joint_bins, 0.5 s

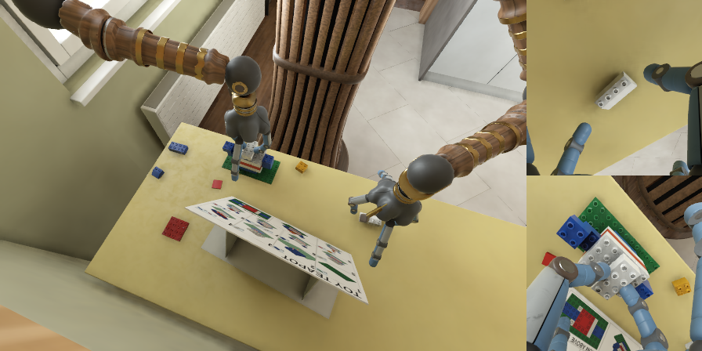R joints 42 78 -123 136 57 -78 12, 381 -108 818, 0 0 -100, 1 100 0, 24, tips 0 -20 178, 116 0 177, 0 24 179, -116 0 177. L joints 91 54 -118 125 46 -92 137, 440 331 749, 0 0 -100, 7 -100 0, 106, tips 0 63 179, 146 0 158, 0 -63 179, -146 0 157. Torso joints 352. Base. Camera 785 94 1493, -43 -16 -89, -35 94 0

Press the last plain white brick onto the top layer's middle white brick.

129 126 126 126 126 130 128 13 128 128 128 128 128 128 128 128 128 128 128 128 128 128 128 128 128 128 128 138 128 128 128 128 128 128 128 128 128 128 128 128 128 128 128 128
